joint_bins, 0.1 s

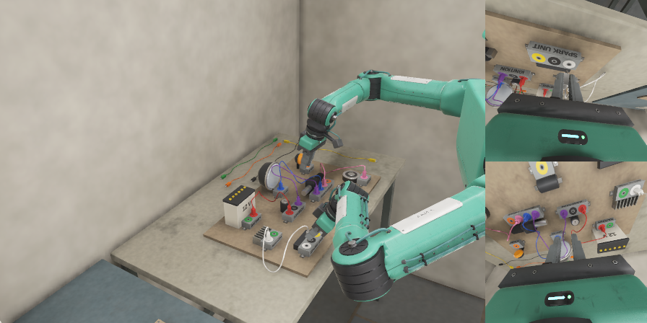R joints 86 34 -86 106 -108 93 -88, 603 -134 1062, 25 -9 -96, 36 93 0, 22. L joints 73 37 -99 120 33 -72 81, 548 83 933, 55 -14 -82, 24 97 -1, 11. Torso joints 712. Base. Camera 395 1131 1740, 29 -84 -46, -95 -30 -6

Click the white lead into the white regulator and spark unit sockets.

128 128 128 128 128 128 128 51 128 128 125 127 125 130 130 0 128 128 128 128
